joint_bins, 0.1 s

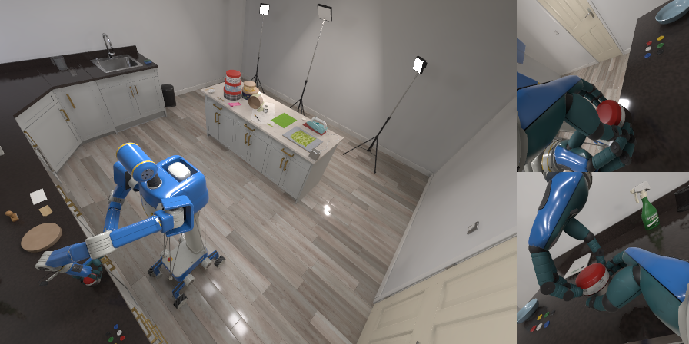R joints 18 30 -50 114 -19 -40 133, 537 44 176, 37 88 -31, 92 -39 -1, 55, tips 16 13 124, 20 82 125, 4 82 125. L joints 109 17 -122 65 -45 94 2, 540 51 209, 0 0 -100, 68 -74 0, 56, tips 18 -10 124, 21 -81 125, 4 -80 125. Torso joints 741. Base. Camera 364 863 1527, -59 -37 -72, -64 76 12

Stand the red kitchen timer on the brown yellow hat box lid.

128 128 128 128 128 128 128 106 128 128 128 128 128 128 128 128 128 128 128 128 128 128 128 128 108 129 132 128 128 125 128 127 127 128 128 128 128 128
